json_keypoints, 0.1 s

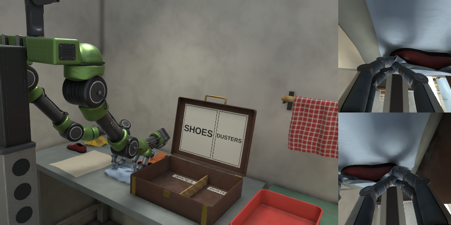R 541 -79 837, -57 0 -82, -1 -100 0, 0, tips 0 -4 145, 12 7 147, -12 2 146. L 530 68 833, -57 0 -82, 0 -100 0, 0, tips 0 3 145, 12 -10 147, -12 -3 146. Base. Camera -602 -1075 1532, 80 56 -23, 58 -81 5
{"right": {"points": [608.8, -78.9, 936.2, 541.0, -68.8, 837.2, 540.9, -88.8, 837.3], "thumb": [0.0, -3.8, 144.6], "index": [11.5, 6.7, 146.6], "middle": [-11.5, 1.8, 145.7]}, "left": {"points": [598.1, 67.5, 931.6, 530.3, 57.8, 832.6, 530.3, 77.8, 832.6], "thumb": [0.0, 2.9, 145.4], "index": [11.5, -9.9, 146.5], "middle": [-11.5, -3.3, 146.0]}, "base": [0.0, 0.0, 0.000]}

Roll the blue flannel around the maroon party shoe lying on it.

{"right": {"points": [611.8, -78.9, 933.5, 542.7, -68.3, 835.5, 542.5, -88.5, 835.5], "thumb": [0.0, 7.8, 138.7], "index": [11.5, -4.1, 142.0], "middle": [-11.5, -5.7, 142.3]}, "left": {"points": [601.7, 67.7, 929.3, 532.3, 57.9, 831.4, 532.4, 77.9, 831.3], "thumb": [0.0, -10.3, 139.2], "index": [11.5, 0.6, 142.7], "middle": [-11.5, 4.6, 142.0]}}
